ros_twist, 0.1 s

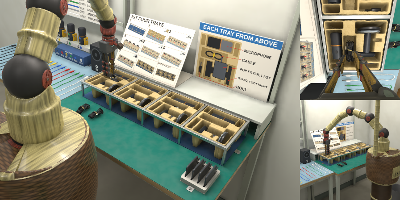R 665 312 118, 0 0 -100, -100 -5 0, 29. Base. Camera -349 -710 825, 69 50 -52, 61 -79 4

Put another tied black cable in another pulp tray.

twist: {linear: {x: 0.000, y: 0.000, z: 0.000}, angular: {x: 0.00, y: 0.00, z: 0.00}}
gripper: {position: 0.042}
cmd_vel: {linear: {x: 0.000, y: 0.000}, angular: {z: 0.00}}
